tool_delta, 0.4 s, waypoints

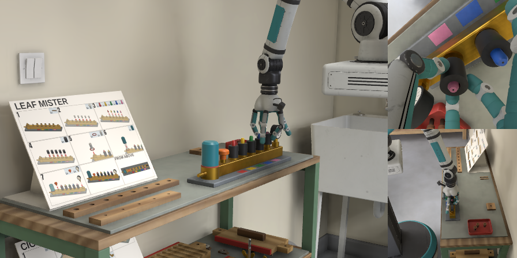R 263 337 1982, 0 100 0, -81 0 59, 26, tips 0 -19 146, 88 -29 145, 13 18 146, -12 17 146, -98 -32 141. Camera 441, 0 16 99, 100 -1 0

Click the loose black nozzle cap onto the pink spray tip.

R500500510500500500485t500520488i501500500m485483487r515486488l499500499
